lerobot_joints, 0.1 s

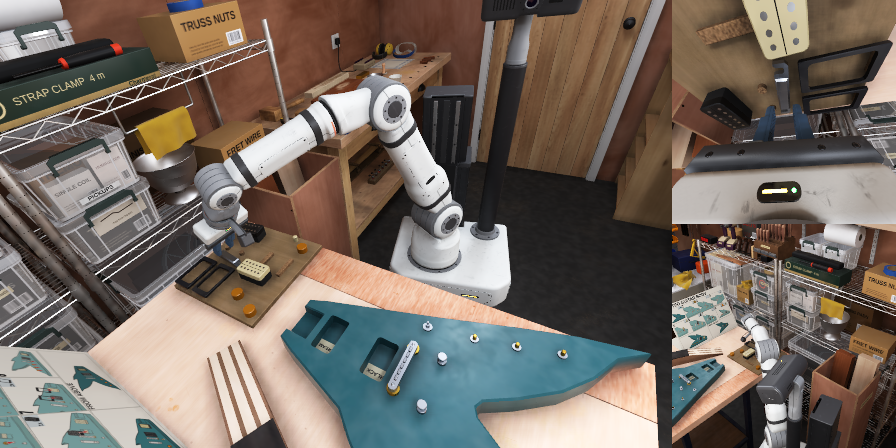R joints 45 19 86 -27 66 75, 402 -470 53, -17 -41 -89, 93 -36 -1, 25. Torso joints 336. Base. Camera 877 42 561, -72 -32 -61, -31 94 -13
{"j1.pos": 44.9, "j2.pos": 19.4, "j3.pos": 85.5, "j4.pos": -26.6, "j5.pos": 66.5, "j6.pos": 74.9, "grip.pos": 23, "t1.pos": 336.0, "forward.pos": 0.0, "left.pos": 0.0, "turn_left.pos": 0.0}

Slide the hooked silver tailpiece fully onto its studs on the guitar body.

{"j1.pos": 44.8, "j2.pos": 19.9, "j3.pos": 88.0, "j4.pos": -27.3, "j5.pos": 63.8, "j6.pos": 76.5, "grip.pos": 23, "t1.pos": 336.0, "forward.pos": 0.0, "left.pos": 0.0, "turn_left.pos": 0.0}
